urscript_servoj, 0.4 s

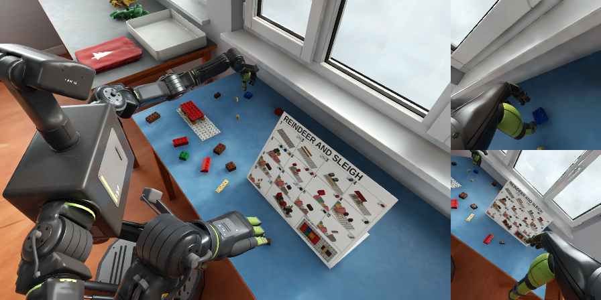R joints 107 72 -69 121 103 -84 19, 382 -243 336, 0 0 -100, 83 56 0, 96, tips 15 -12 123, 21 106 124, 4 106 125, -13 107 122, -28 104 102. L joints 49 50 -14 48 27 -67 28, 550 662 68, 0 0 -100, -64 -77 0, 44, tips 15 -17 125, 24 -76 126, 6 -76 125, -10 -40 66, -22 -39 60. Torso joints 327. Base. Camera 373 -456 875, 3 66 -75, 100 -7 -2
servoj([1.8696, 1.2613, -1.2010, 2.1127, 1.7958, -1.4606, 0.3398]) # right
rq_move(0) # right
set_thumb([0.015, -0.012, 0.123]) # right
set_index([0.021, 0.106, 0.124]) # right
set_middle([0.004, 0.106, 0.125]) # right
set_ring([-0.013, 0.107, 0.122]) # right
set_little([-0.028, 0.104, 0.102]) # right
servoj([0.8618, 0.8801, -0.2430, 0.8400, 0.4641, -1.1700, 0.4865]) # left
rq_move(139) # left
set_thumb([0.015, -0.017, 0.125]) # left
set_index([0.024, -0.076, 0.126]) # left
set_middle([0.006, -0.076, 0.125]) # left
set_ring([-0.010, -0.040, 0.066]) # left
set_little([-0.022, -0.039, 0.060]) # left
set_torso([0.327])
set_base([0.000, 0.000, 0.0000])

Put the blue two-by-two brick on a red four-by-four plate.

servoj([0.8658, 0.8688, -0.2457, 0.8170, 0.4546, -1.1448, 0.4832]) # left
rq_move(138) # left
set_thumb([0.015, -0.017, 0.124]) # left
set_index([0.023, -0.076, 0.126]) # left
set_little([-0.021, -0.039, 0.060]) # left
set_base([0.000, 0.000, -0.0005])
